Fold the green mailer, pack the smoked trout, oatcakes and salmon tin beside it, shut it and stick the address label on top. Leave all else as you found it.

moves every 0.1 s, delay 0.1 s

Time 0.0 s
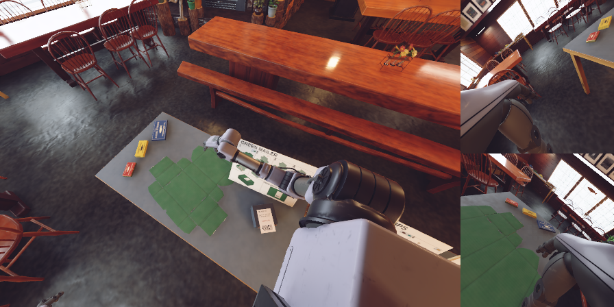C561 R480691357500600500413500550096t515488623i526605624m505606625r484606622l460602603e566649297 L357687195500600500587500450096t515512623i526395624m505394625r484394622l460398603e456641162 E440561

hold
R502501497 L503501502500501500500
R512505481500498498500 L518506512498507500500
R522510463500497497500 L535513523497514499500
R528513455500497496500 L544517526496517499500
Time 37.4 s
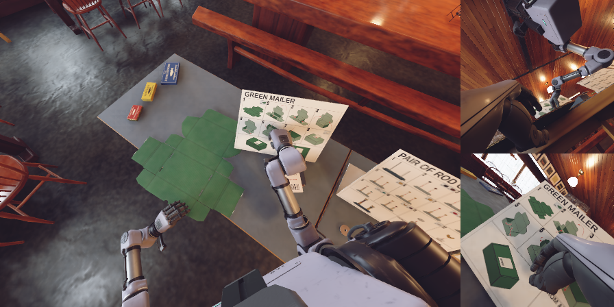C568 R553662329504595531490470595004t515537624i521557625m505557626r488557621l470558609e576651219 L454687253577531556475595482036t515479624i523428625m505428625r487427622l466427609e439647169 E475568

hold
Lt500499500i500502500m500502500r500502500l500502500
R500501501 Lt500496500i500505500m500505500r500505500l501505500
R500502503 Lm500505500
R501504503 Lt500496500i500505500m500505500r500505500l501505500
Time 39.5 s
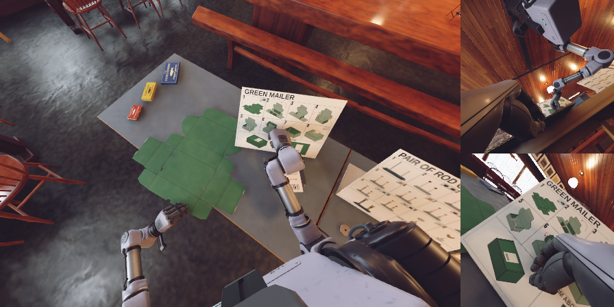C569 R553666332504595532489469594003t515537624i521557625m505555624r488556622l470558609e578651220 L454687253577531556475595482000t515463624i521449625m505448625r489449623l471450610e439647170 E475568

Lt506463479m500512494r501506497
hold
Rm500507503 Lr501507497
L498500502
R501503503 L495499503499501501500
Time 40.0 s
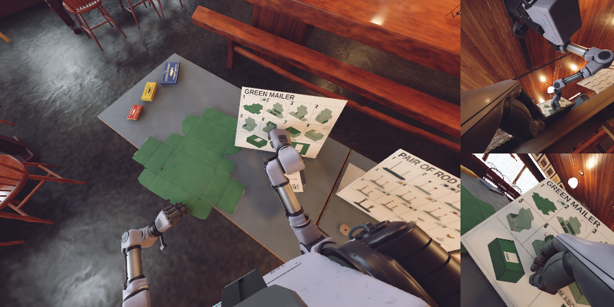C569 R553666332504595532489469594003t515537624i521557625m505555625r488557622l470558609e578651220 L454687253577530556476595483000t515462624i521450625m505449625r489450622l472452609e439647170 E475568

R501503505m500507503 L493499504
R501503506 L491499504499502501500
R502504504 L491500500
R502505503m500510503 L490501499499502500500
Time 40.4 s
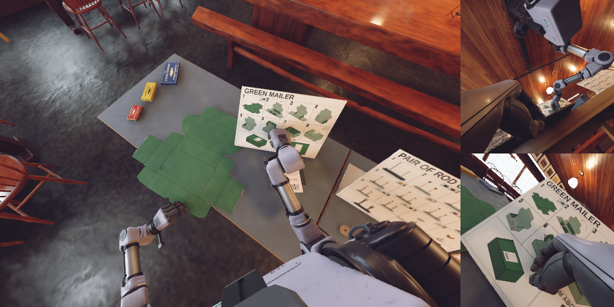C568 R553666333504595532489469594003t515537624i521557625m505554625r489555622l470558609e579651220 L452686255578530554475595483000t515462623i521449626m505448626r489450622l472452609e438647172 E475568

R502505504r500502500 L488501499
R501505505m500511504r500503500 L487500499499501501500t507464480i498524488r501509496
R501505504m500513505 L488500497t506463480r501507496
Rm500514505r500505501 L490501495499501501500
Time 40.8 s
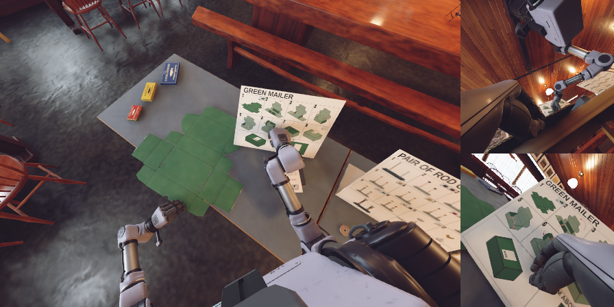C568 R554667334504594533489468594002t515537624i521557625m505552623r489553620l470558609e579651221 L450686256580530553475596484000t515461623i521449626m505448626r489449623l472452609e436647175 E475568

Rm500515505r499506502
Rm500515505
R501505502m500516506r499507503
Rm500517506
Rr499507502
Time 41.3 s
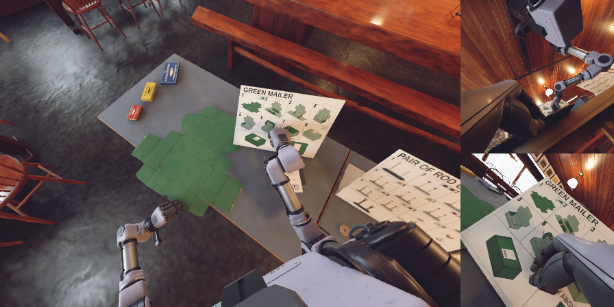C568 R554667334504594533489468594003t515537624i521557625m505553625r489555621l470558609e579651221 L450686256580529552475596485000t515461623i521448626m505448626r489449622l472452610e435647177 E475568

R501504501m500517505r499507502 L494500495
R500501498m500517505 L495501497
R499498495499500500500m500516505 L497501498499500500500
R498495493500500500500r500501500 L499500500500500500500
R497495484501503502500m500505501r500496499 L501501501t506464479i498524488r500505498
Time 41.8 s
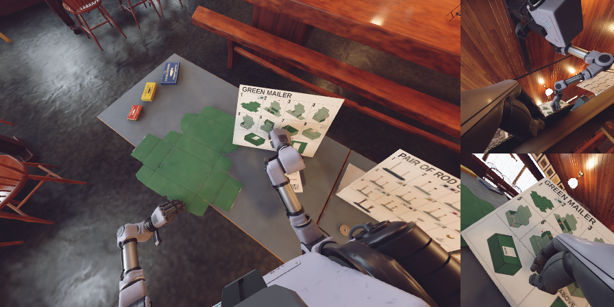C568 R554666332505595532489468594008t515537624i521557625m505565628r488561623l470558609e579651220 L450686256580529552475596484000t515461624i521449626m505448626r489450622l472452610e436647177 E475568

R496496470501509506500m500494498
R498498465502513509500m500488496r500496499
R504501471503514510500m500488496
R511501479504515510500m500492497
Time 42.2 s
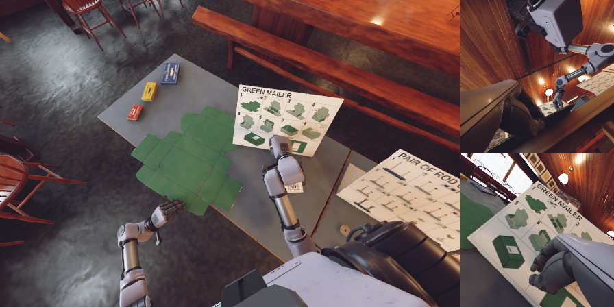C569 R553664321501594534502466594008t515537624i521557625m505564628r488558622l470558609e570649206 L450686257580529553475596485000t514461624i521449626m505448626r489450622l472452610e436647177 E475568

R514499484504515509500
R514497488504515508500
R515495490503516508500
R515494492503516508500
